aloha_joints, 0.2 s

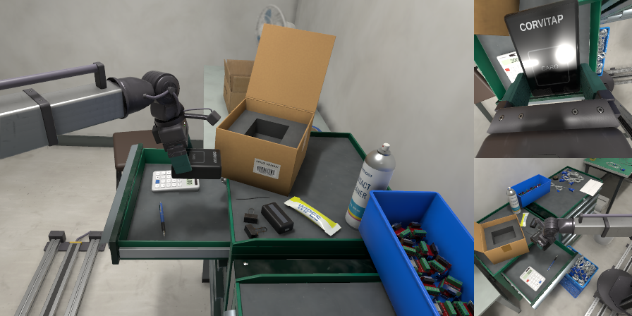R joints -41 117 117 -11 -78 41, 581 413 214, 28 0 -96, 1 -100 0, 85. Torso joints 695. Camera 617 -316 690, 11 83 -54, 99 -7 9
[-0.712, 0.117, 0.117, -0.191, -1.357, 0.722, 0.90, 0.695]

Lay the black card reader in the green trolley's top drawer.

[-0.712, 0.117, 0.117, -0.192, -1.355, 0.723, 0.80, 0.667]
